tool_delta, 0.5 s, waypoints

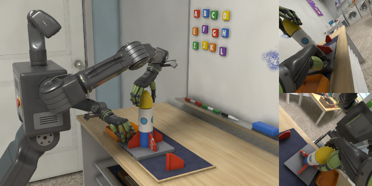R 24 408 1408, -1 100 0, -73 -1 -68, 75, tips 15 2 125, 21 92 125, 4 92 126, -13 92 122, -28 93 108. L -80 603 1437, 38 86 -34, -62 51 60, 0, tips 14 -47 122, 22 -52 126, 3 -50 126, -12 -47 122, -28 -90 109. Base. Camera 643, 0 25 97, 100 1 0

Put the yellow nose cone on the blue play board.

R498499500500500499490t500504500i500494500m500495500r500496500l501495501 L500506507498501500500t502500501i498509497m500503499r500500500l500500500 B500500500
